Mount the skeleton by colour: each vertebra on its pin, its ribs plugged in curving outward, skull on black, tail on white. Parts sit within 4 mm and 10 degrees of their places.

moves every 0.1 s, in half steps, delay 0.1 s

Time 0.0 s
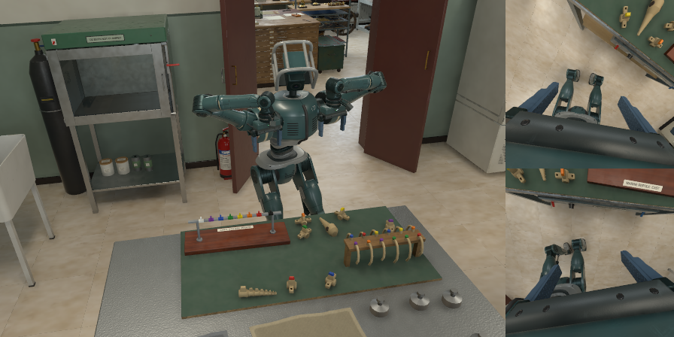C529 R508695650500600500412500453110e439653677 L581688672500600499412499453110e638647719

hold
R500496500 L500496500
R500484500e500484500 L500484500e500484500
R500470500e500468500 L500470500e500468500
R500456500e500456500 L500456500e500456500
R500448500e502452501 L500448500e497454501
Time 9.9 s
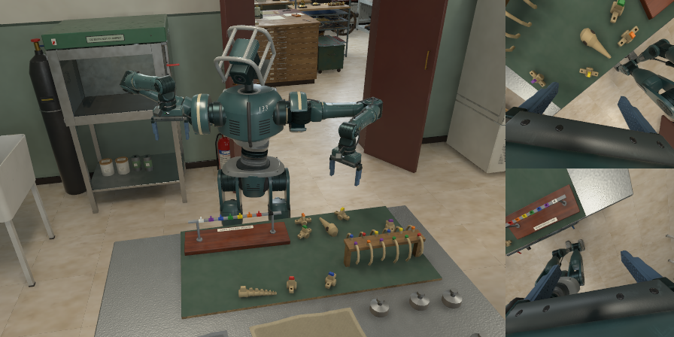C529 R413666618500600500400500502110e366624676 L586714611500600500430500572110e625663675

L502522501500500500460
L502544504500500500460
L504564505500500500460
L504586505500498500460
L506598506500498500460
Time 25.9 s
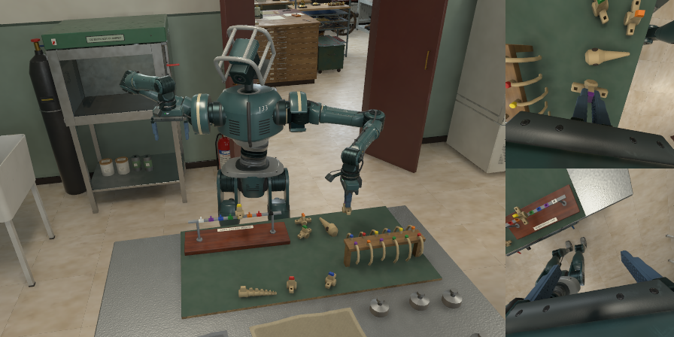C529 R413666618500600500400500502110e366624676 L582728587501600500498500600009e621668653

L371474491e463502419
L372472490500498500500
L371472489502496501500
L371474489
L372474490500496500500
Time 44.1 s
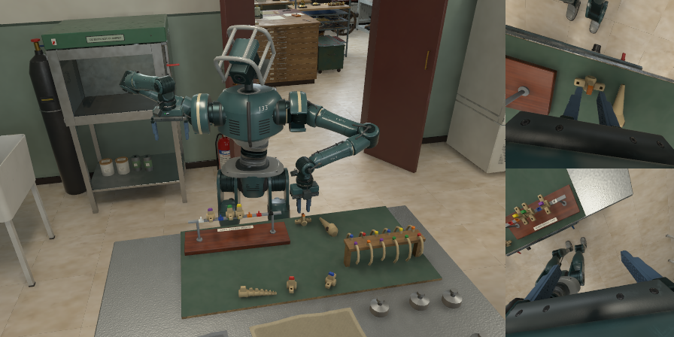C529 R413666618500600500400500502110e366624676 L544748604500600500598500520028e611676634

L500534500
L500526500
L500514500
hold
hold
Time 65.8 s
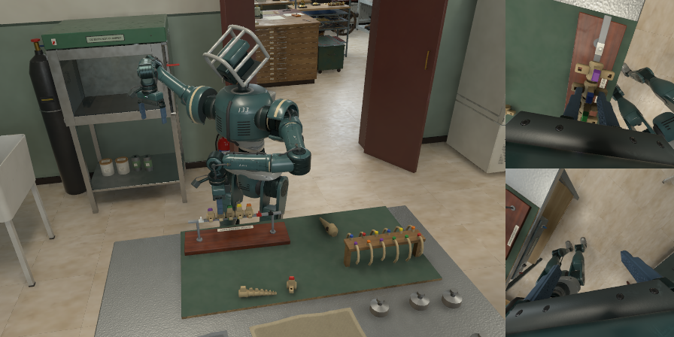C529 R384666668500600500414500552110e372624741 L459724579500600499487501599028e535671575

L516426484500502500500
L543452457500504500500
L571494428500506500500
L587530412500508500500e581508516
L588546410500510500500e572508518
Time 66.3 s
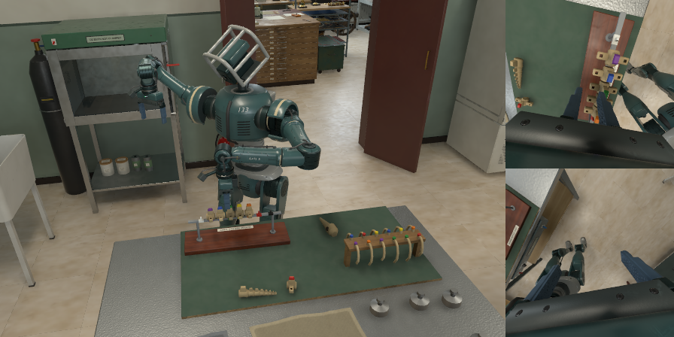C529 R384666668500600500414500552110e372624741 L470714568499600499491501600028e543666575

L588554414501510498500
L587552412499510497500
L587552412500510500500
L587552412500510500500
L587552412498510499500
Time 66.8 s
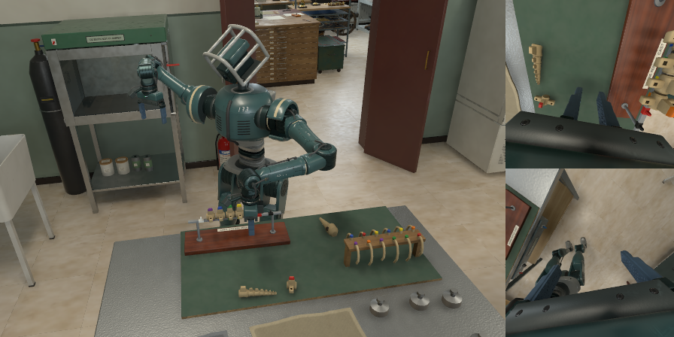C529 R384666668500600500414500552110e372624741 L492728545499600500499500600028e558670580

L586552413498512499500
L586550413500512500500e500506500
L586550413500510500500
L576544419498508499500
L565540431498506499500
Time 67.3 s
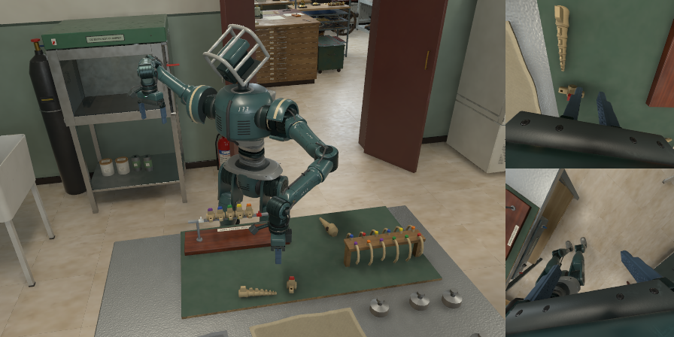C529 R384666668500600500414500552110e372624741 L515741522500600500509500600028e560673581

L545528450498504499500
L527518469
L510508487
hold
hold
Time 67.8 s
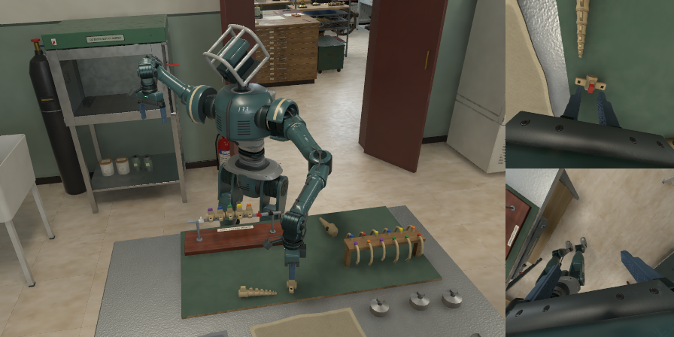C529 R384666668500600500414500552110e372624741 L524747513500600500511500599028e555676580

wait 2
L500508500
L499516502
L498528503
L499536502
L500532500
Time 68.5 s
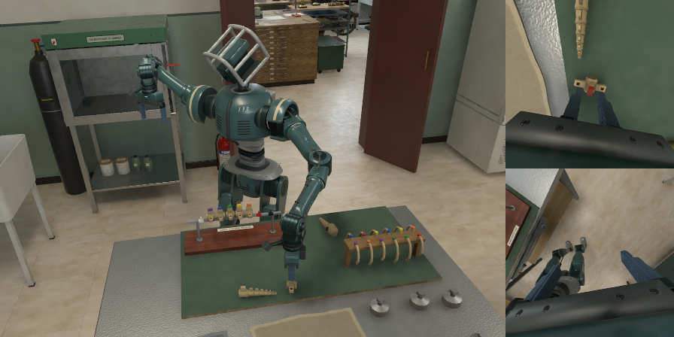C529 R384666668500600500414500552110e372624741 L524750513500600500511500599028e554678580

L498524499
hold
L500504500
hold
L500500500500502500472
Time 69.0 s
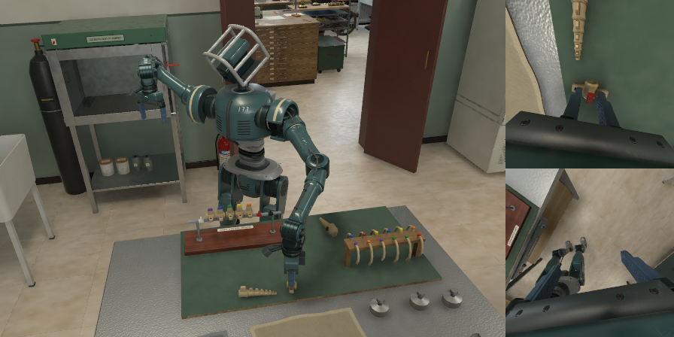C529 R384666668500600500414500552110e372624741 L523755513500600500511500599028e552680580

hold
hold
hold
hold
hold
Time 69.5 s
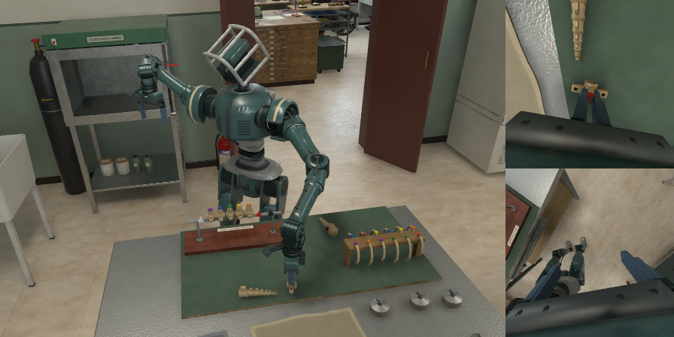C529 R384666668500600500414500552110e372624741 L523755513500600500512500599009e552680580

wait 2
L499486502
L499468506
L494438519500498500500
L485418538502496501500
L473412568502494501500e562458521
L464420592500492500500e567460529
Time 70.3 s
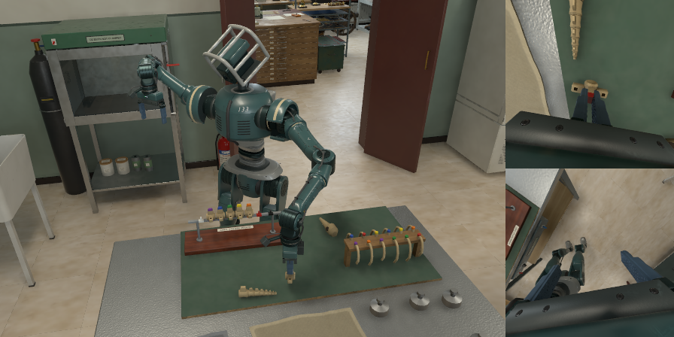C529 R384666668500600500414500552110e372624741 L522744517500600500511500599009e559675581

L458430610500490500500e559468529
L457436616502488501500
L456438618502486501500
L454440617502486501500
L454440617502488501500
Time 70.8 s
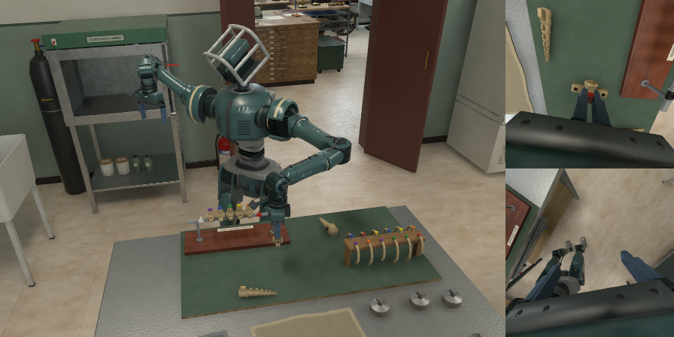C529 R384666668500600500414500552110e372624741 L512725544500600498501502600009e574668588

L454440617502488501500
L455442615503488499500
L457452609503490499500
L466484589503492499500e485490487
L474518566502494501500
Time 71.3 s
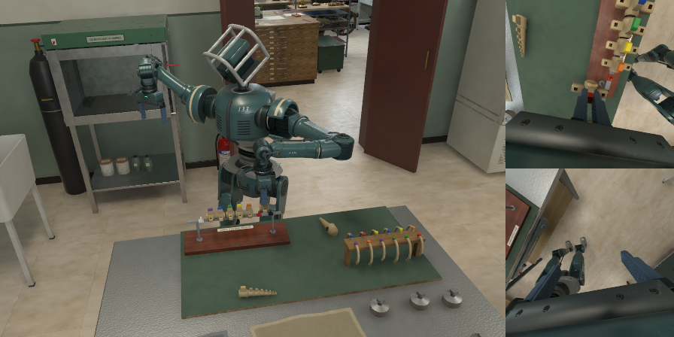C529 R384666668500600500414500552110e372624741 L501710573500600498491502600009e574665589

L483536541
L491536525
L496526511
L498518503
hold
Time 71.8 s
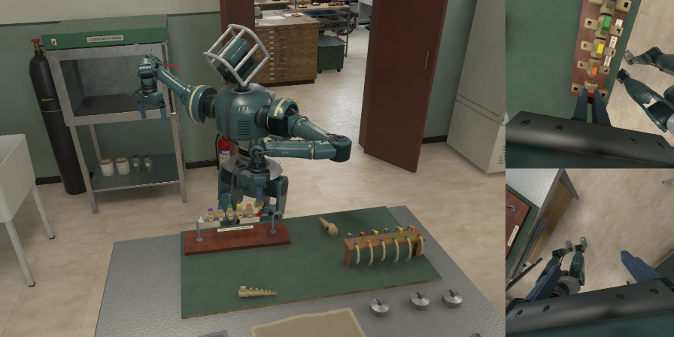C529 R384666668500600500414500552110e372624741 L497717584500600499488501599009e572666587

L500504500
hold
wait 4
L498502499
L499506497498498499500
L499510497499498497500
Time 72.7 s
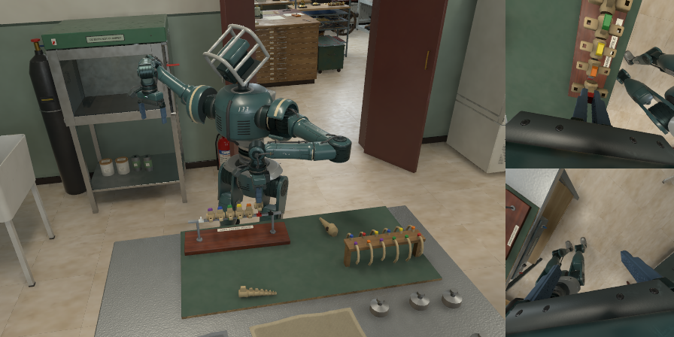C529 R384666668500600500414500552110e372624741 L497718584500600499488501599009e572666587

L500510500
L500510500
L500510500
L500512500
L500512500
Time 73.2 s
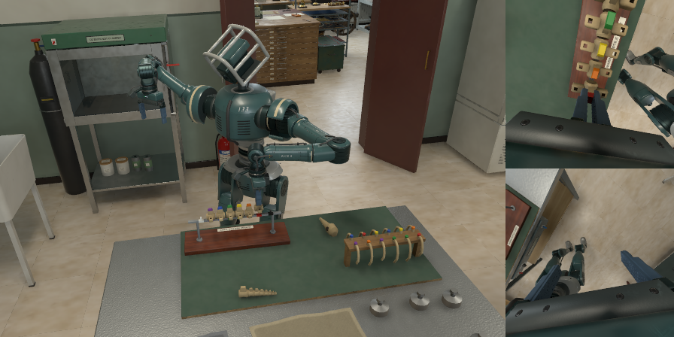C529 R384666668500600500414500552110e372624741 L497721583501600498487502599009e572667587

L500510500
L500510500
L500510500
L500510500
L500510500
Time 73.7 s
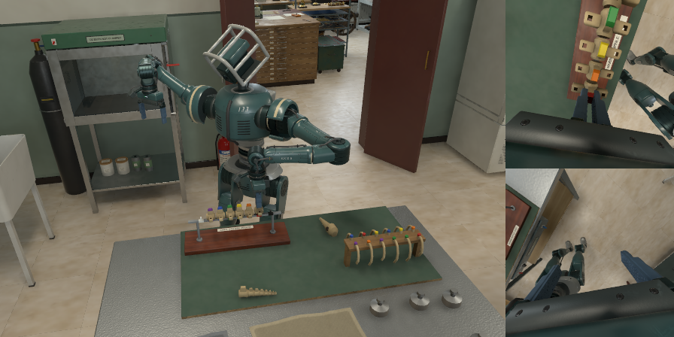C529 R384666668500600500414500552110e372624741 L497724583501600499487502599009e572668587

L500510500
L500508500
hold
hold
L500502500500500500519
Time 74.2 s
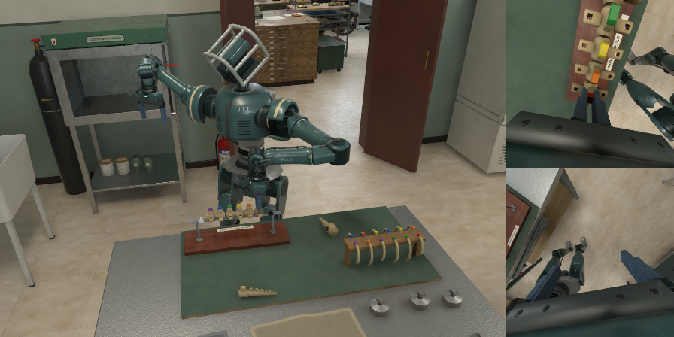C529 R384666668500600500414500552110e372624741 L497726583501600498487502599009e572669587

hold
hold
hold
hold
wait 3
L500486500
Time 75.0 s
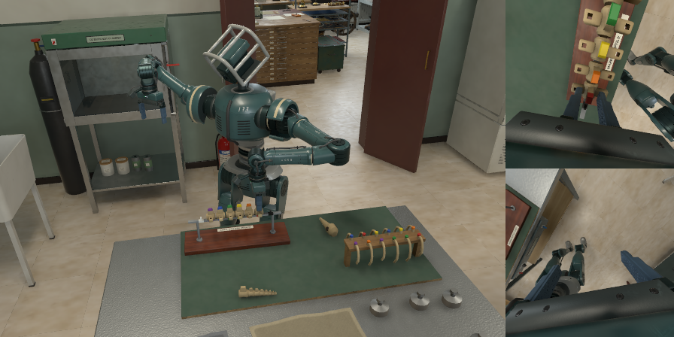C529 R384666668500600500414500552110e372624741 L497726583501600499487502599028e572669587

L503468499
L507440495500498500500
L519422490500492500500
L554440471500476500500
L590474450500458500500
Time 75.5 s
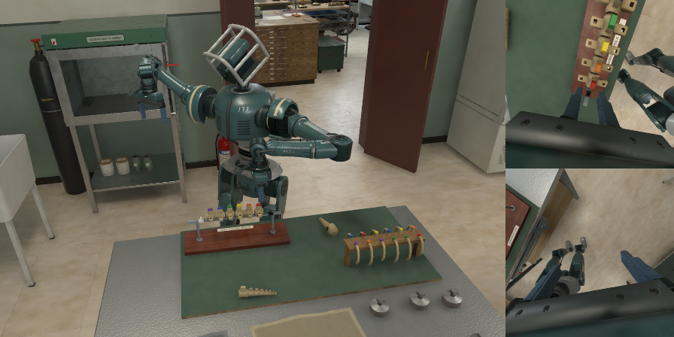C529 R384666668500600500414500552110e372624741 L500713582501600498483502599028e573666588

L612504437500446500500
L617520436499440502500
L616528437500434500500
L616528437500432500500
L614528436500430500500
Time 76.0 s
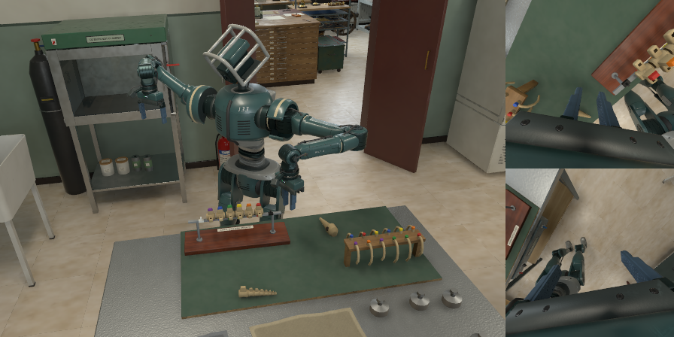C529 R384666668500600500414500552110e372624741 L529715566500600499436501577028e591664605

L615528435500430500500
L614528436500430500500
L616528437500432500500
L613528438498436499500
L608526439498442499500
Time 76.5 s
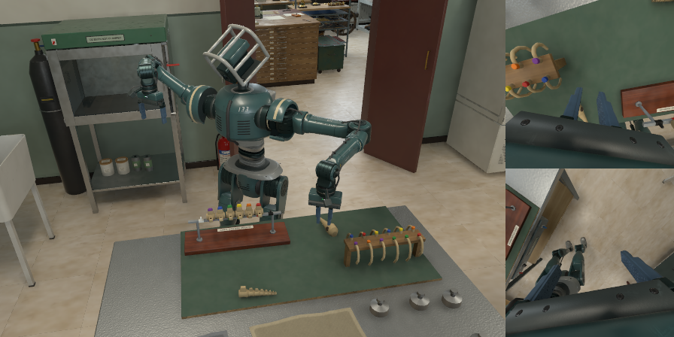C529 R384666668500600500414500552110e372624741 L559723549500600500403500525028e597662614

L592522447498452499500
L573518456500464500500
L555514469500474500500
L539510476498482499500
L528506484498490499500
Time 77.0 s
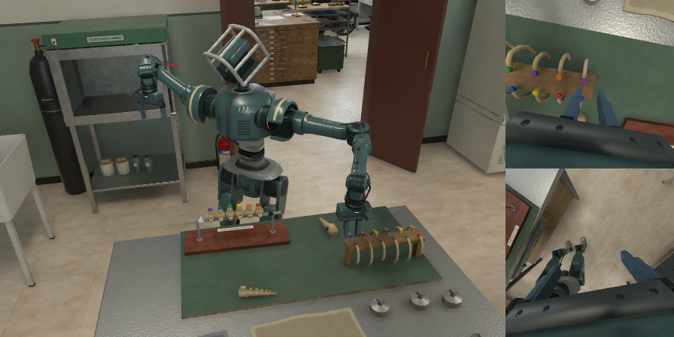C529 R384666668500600500414500552110e372624741 L579728537499600500401499489028e595663611

L518504489501494498500
L508502493501496498500
L502502497
hold
hold
hold
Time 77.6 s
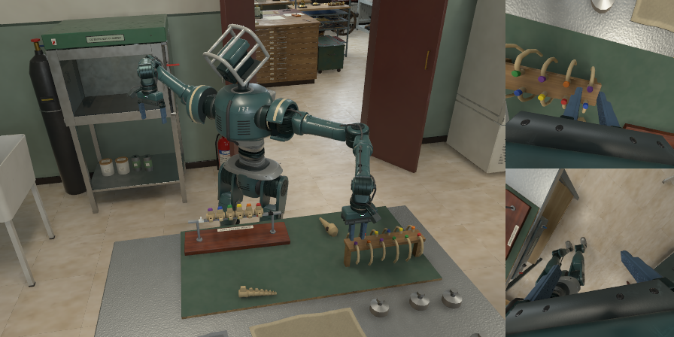C529 R384666668500600500414500552110e372624741 L582729535500600500401500484028e594664609

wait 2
L500508500499498502500
L500516500
L499528502500498500500
L497534501500498500500
L498532499
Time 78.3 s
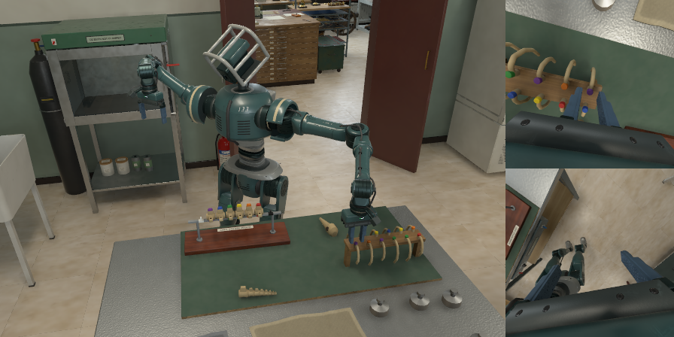C529 R384666668500600500414500552110e372624741 L582733536500600500401500483028e594664609

L500522500
L500512500
hold
hold
L500500500500500500472
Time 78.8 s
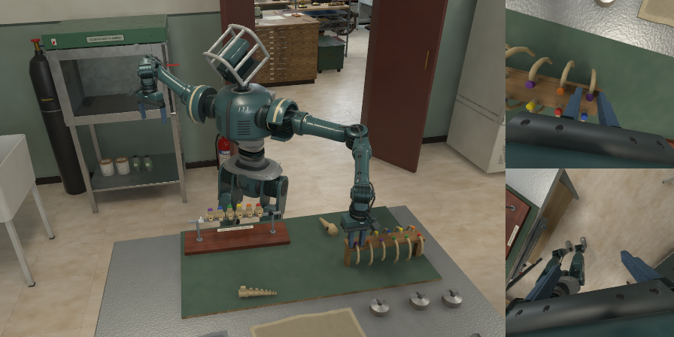C529 R384666668500600500414500552110e372624741 L582737535500600500402500483028e594665608

hold
hold
hold
hold
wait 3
L500486500
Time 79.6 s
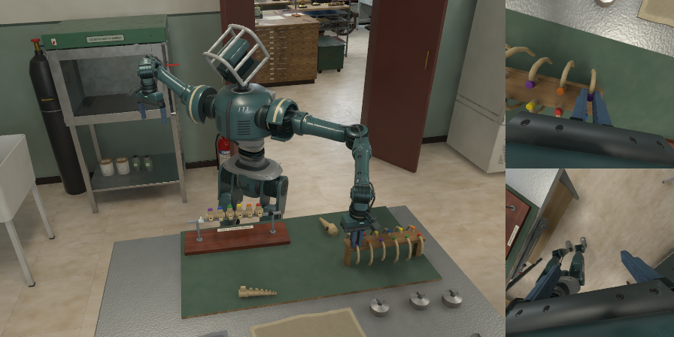C529 R384666668500600500414500552110e372624741 L582737535500600500402500483011e594665608

L500470500
L498444499
L495422501
L475404507
L451402513
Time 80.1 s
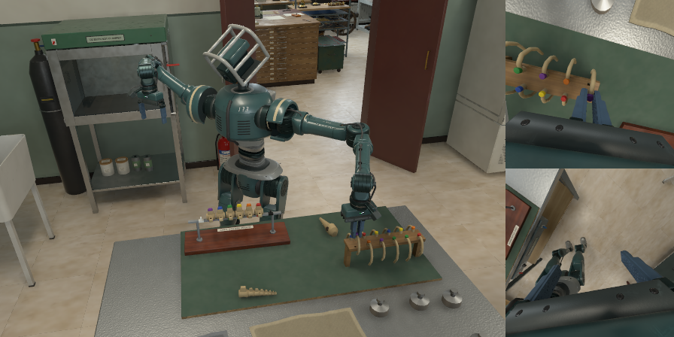C529 R384666668500600500414500552110e372624741 L582724536500600500402500482011e595663610

L419426521
L393460527500500500500
L378488529500502500500
L376500533
L376506533499502502500
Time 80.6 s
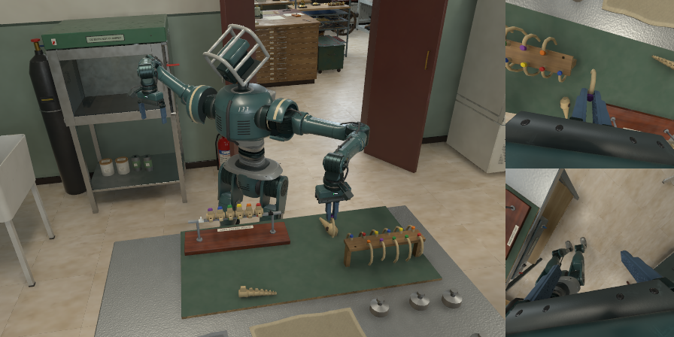C529 R384666668500600500414500552110e372624741 L557710542500600499401500483011e594663609

L376506533
L377506531497500501500
Re500500500 L377504531e457508450
L376504533
L377502531499502502500
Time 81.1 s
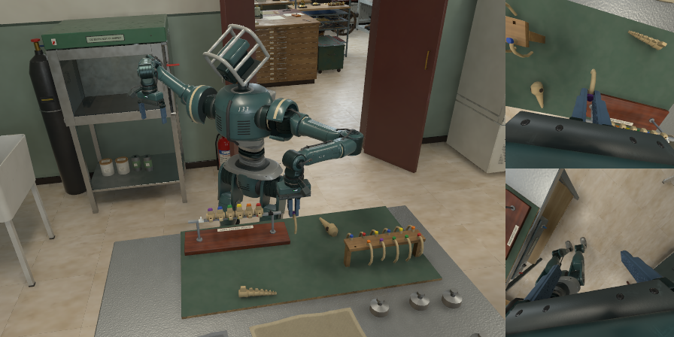C529 R384666668500600500414500552110e372624741 L525712551501600497401500484011e586665599

L376506533
L377506531497502501500
L377506531
L377504531e402508449
L377504531e397506455
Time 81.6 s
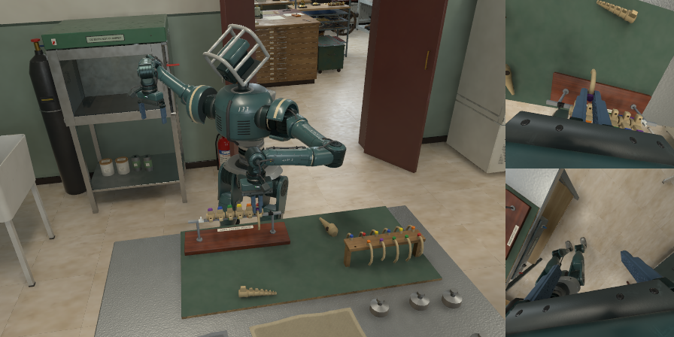C529 R384666668500600500414500552110e372624741 L492713559500600496401500485011e567669584

L378504532497502501500e394504463
L381508531
L387512528
L404516524
L425520519
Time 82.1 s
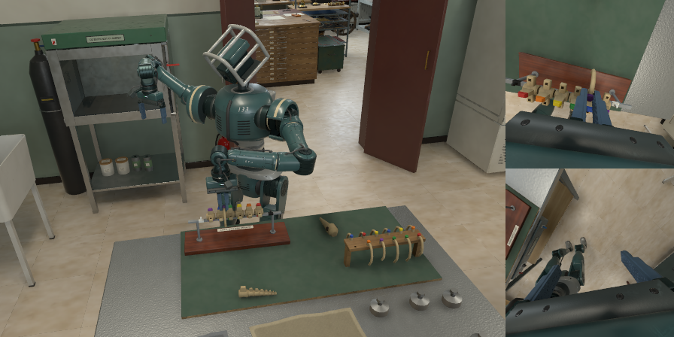C529 R384666668500600500414500552110e372624741 L462715567501600495401500486011e539671575

L448522514
L467522509497502501500
L481518505
L489514503500500500500
hold
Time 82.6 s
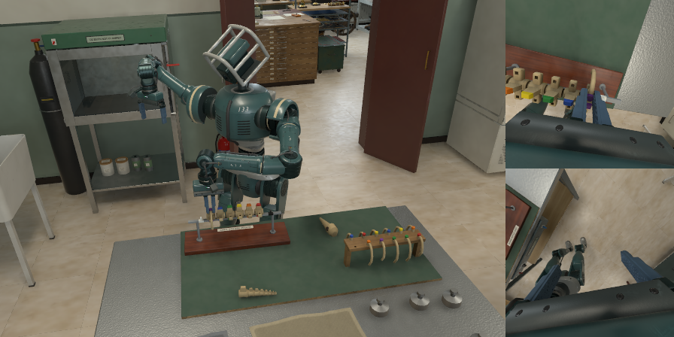C529 R384666668500600500414500552110e372624741 L451720570500600494401499487011e526674575

L498504499
hold
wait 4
L502502501
L501504503
L501508503
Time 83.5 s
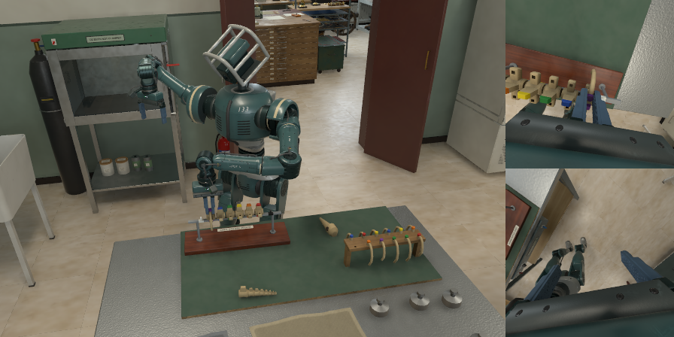C529 R384666668500600500414500552110e372624741 L451721571500600494401500486011e526674575

L501510503
L500510500
L500510500
L500510500
L500510500
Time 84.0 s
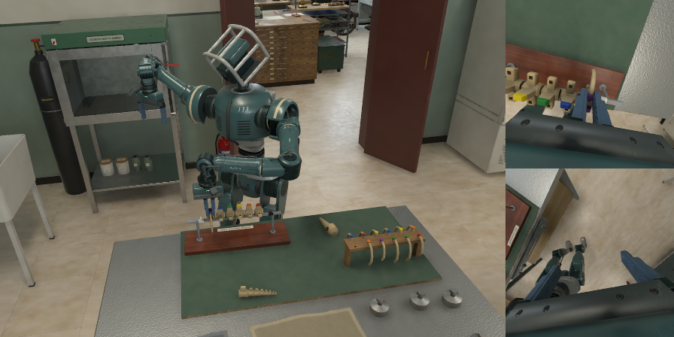C529 R384666668500600500414500552110e372624741 L451724571500600494401500486011e526676575

L500510500
L500510500
L500510500
L500512500
hold
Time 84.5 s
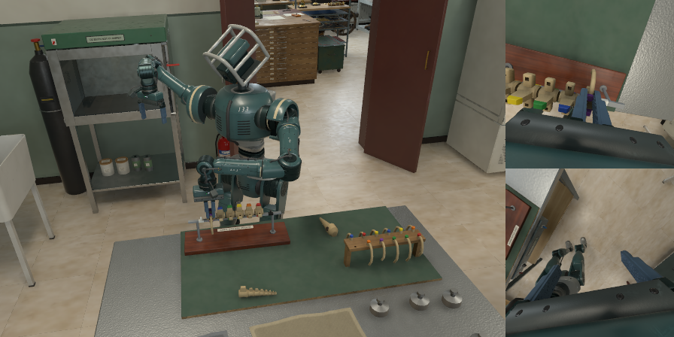C529 R384666668500600500414500552110e372624741 L451726571500600494401500486011e526677575

L500504500
hold
hold
L500502500500500500517
hold
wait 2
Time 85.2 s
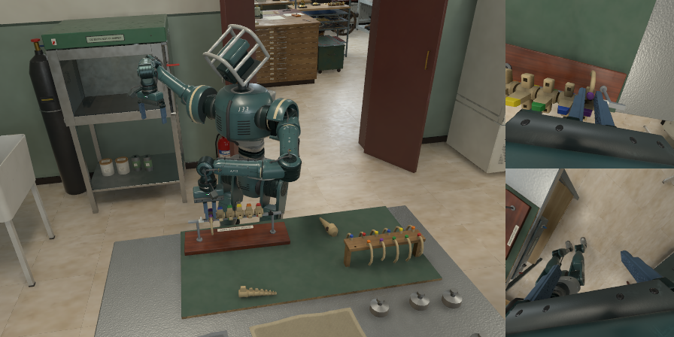C529 R384666668500600500414500552110e372624741 L451727571500600494401500486022e526677576

hold
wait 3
L500488500
L501472498e502480497
L506444497
L521426496
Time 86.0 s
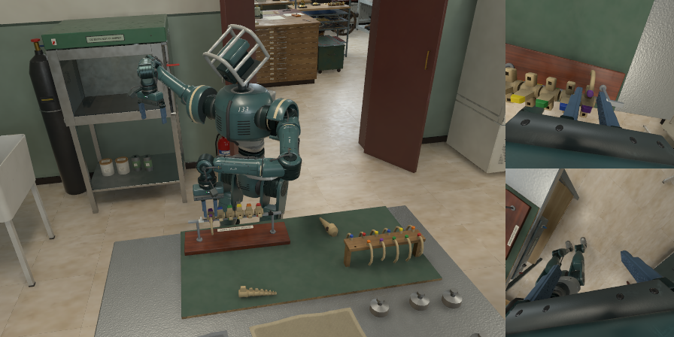C529 R384666668500600500414500552110e372624741 L451723571500600494401500486028e526676575

L554426489
L588444483
L612474476502500501500
L621500477
L624516476503500499500e616500531
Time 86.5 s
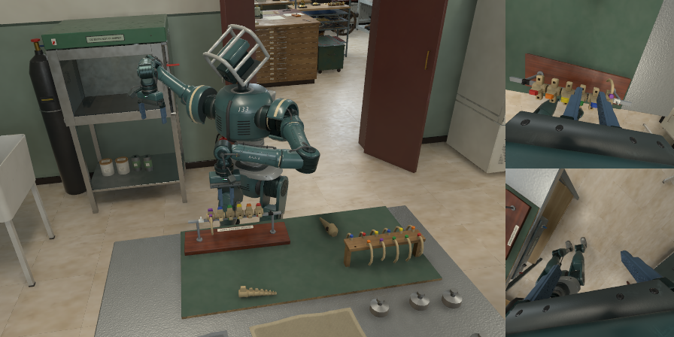C529 R384666668500600500414500552110e372624741 L471710566500600494401499486028e541670575

L624518476e611496540
L626518477e606492549
L624518476503500499500
L624518476503498499500
L624518476
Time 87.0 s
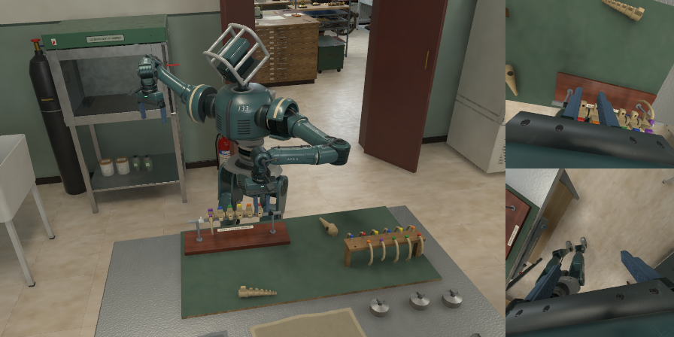C529 R384666668500600500414500552110e372624741 L503715560500600496401499486028e571669587

L622516475
L625516474503500499500
L625518474
L625518474
L624518476501498498500
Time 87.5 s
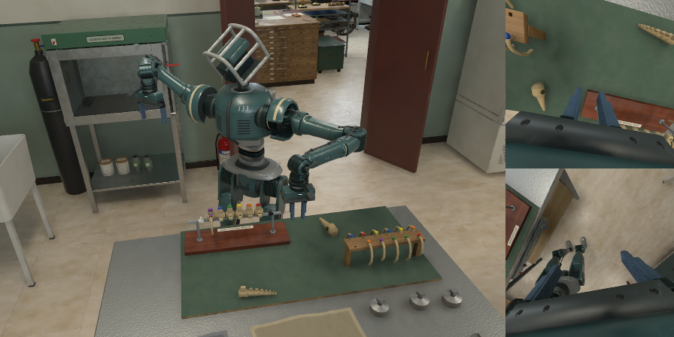C529 R384666668500600500414500552110e372624741 L536719553500600498401499485028e590664604

L624516476e532488546
L622518475e524492539
L624516476500500500500e520494534
L624516476502500501500
L624518476
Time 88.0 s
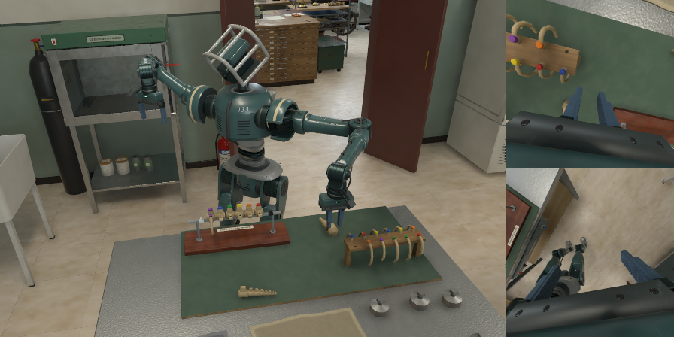C529 R384666668500600500414500552110e372624741 L568724547500600499401499484028e598661616

L620518476501500498500
L615516476
L599514480
L580510485501500498500
L557508489
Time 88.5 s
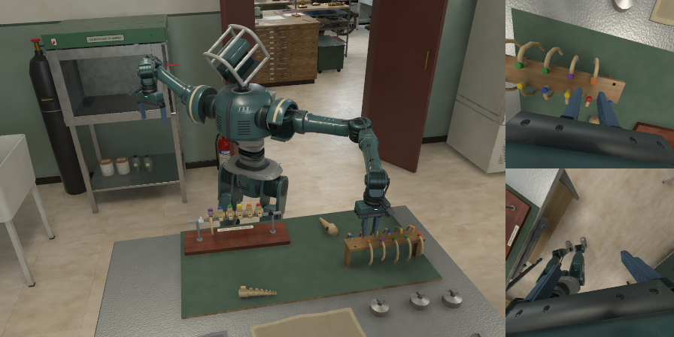C529 R384666668500600500414500552110e372624741 L597728541499600500401499484028e598661616

L543506490
L527504493
L516502496
L508502498
hold
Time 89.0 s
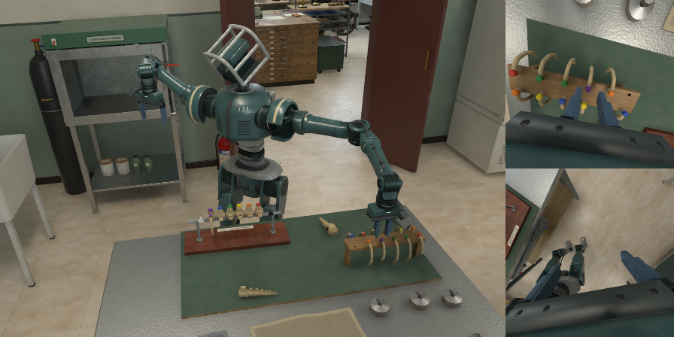C529 R384666668500600500414500552110e372624741 L606729539500600500401500484028e597662613

L503500499
hold
hold
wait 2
L500508500500498500500
L500516500
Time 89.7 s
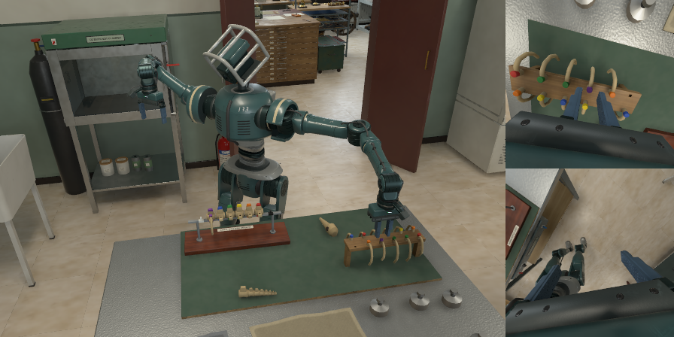C529 R384666668500600500414500552110e372624741 L606729539500600500401500484028e596662613

L502528501500498500500
L502534501
L500530500
L498520499
L500512500
